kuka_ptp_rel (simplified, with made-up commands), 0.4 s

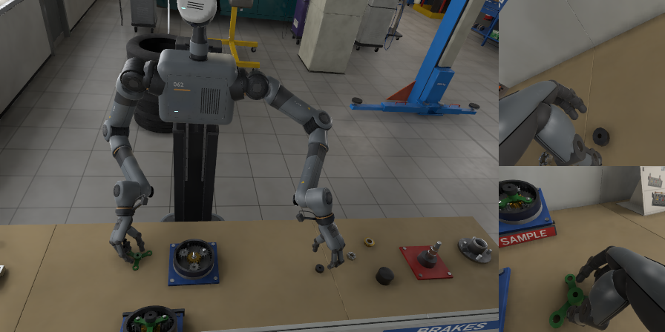R joints -11 24 -26 106 -8 -45 89, 519 -195 20, 31 49 -82, 78 -62 -8, 24, tips 17 19 124, 26 74 125, 6 44 75, -13 40 67. L joints 15 68 -39 94 28 -52 75, 580 465 75, 1 0 -100, -84 -54 -1, 62, tips 17 -3 124, 27 -82 125, 6 -82 125, -13 -40 67. Torso joints 733. Base. Camera 1276 1 1034, -77 16 -62, 10 99 13

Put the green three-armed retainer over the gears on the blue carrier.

R: PTP_REL {A1 0.17, A2 -0.39, A3 -0.14, A4 -0.72, A5 -0.41, A6 0.39, A7 0.15}
R: GRIP(24.1)
L: GRIP(45.7)
L: SET_thumb({thumb_x 0.0, thumb_y -11.1, thumb_z 0.5})
L: SET_index({index_x -0.9, index_y 4.8, index_z 0.2})
L: SET_middle({middle_x 0.0, middle_y 8.2, middle_z -1.0})
L: SET_ring({ring_x 0.2, ring_y 0.0, ring_z -2.1})
